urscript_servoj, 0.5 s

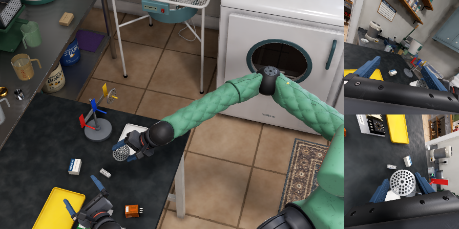R joints 91 -5 -86 90 -125 58 -33, 703 472 149, 44 61 -65, 49 45 75, 69. L joints 6 39 50 128 -120 69 15, 573 691 267, 100 3 -7, 5 -94 33, 110. Torso joints 496. Camera -304 826 1711, 53 -31 -79, -54 -84 -4
servoj([1.5841, -0.0818, -1.4984, 1.5675, -2.1809, 1.0084, -0.5733]) # right
rq_move(96) # right
servoj([0.1085, 0.6752, 0.8757, 2.2328, -2.0941, 1.2107, 0.2544]) # left
rq_move(0) # left
set_torso([0.496])

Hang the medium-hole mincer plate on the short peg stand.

servoj([1.6972, -0.0880, -1.6260, 1.4114, -2.0495, 0.7754, -1.3341]) # right
rq_move(119) # right
